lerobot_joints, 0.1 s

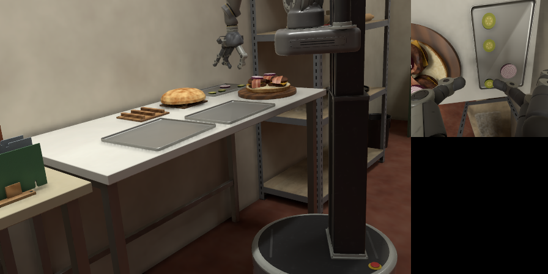R joints 53 47 -7 90 -6 52 -32, 385 -507 973, 0 1 -100, 72 -69 -1, 56, tips 0 -41 164, 30 125 157, 0 38 166, -30 125 157. Torso joints 884. Base. Camera 135 1706 1252, 18 -94 -28, -98 -17 -8
{"j1.pos": 52.7, "j2.pos": 46.5, "j3.pos": -6.7, "j4.pos": 90.4, "j5.pos": -6.3, "j6.pos": 51.5, "j7.pos": -32.3, "grip.pos": 37, "thumb_x.pos": 0.0, "thumb_y.pos": -41.2, "thumb_z.pos": 164.3, "index_x.pos": 30.3, "index_y.pos": 124.9, "index_z.pos": 156.8, "middle_x.pos": 0.0, "middle_y.pos": 38.4, "middle_z.pos": 166.4, "ring_x.pos": -30.3, "ring_y.pos": 124.8, "ring_z.pos": 156.6, "t1.pos": 884.1, "forward.pos": 0.0, "left.pos": 0.0, "turn_left.pos": 0.0}

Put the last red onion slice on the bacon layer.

{"j1.pos": 50.0, "j2.pos": 52.2, "j3.pos": -10.9, "j4.pos": 80.7, "j5.pos": -3.5, "j6.pos": 56.7, "j7.pos": -19.8, "grip.pos": 37, "thumb_x.pos": 0.0, "thumb_y.pos": -41.0, "thumb_z.pos": 164.2, "index_x.pos": 30.3, "index_y.pos": 124.9, "index_z.pos": 157.0, "middle_x.pos": 0.0, "middle_y.pos": 38.3, "middle_z.pos": 166.5, "ring_x.pos": -30.3, "ring_y.pos": 124.7, "ring_z.pos": 157.2, "t1.pos": 884.1, "forward.pos": 0.0, "left.pos": 0.0, "turn_left.pos": 0.0}
